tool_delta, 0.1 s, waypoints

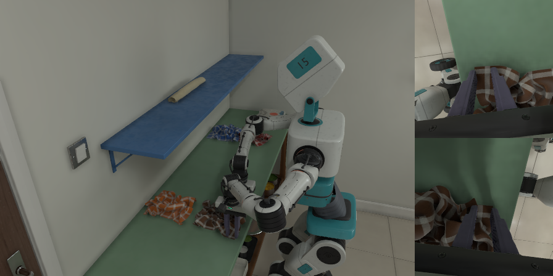R 111 983 1220, 0 100 0, 93 0 -36, 25. L 66 984 1075, 0 100 0, -93 0 36, 27. Base. Camera 999, -2 44 90, 100 4 0

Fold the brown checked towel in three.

R500500504499499500497 L500500505500500500496 B500500500
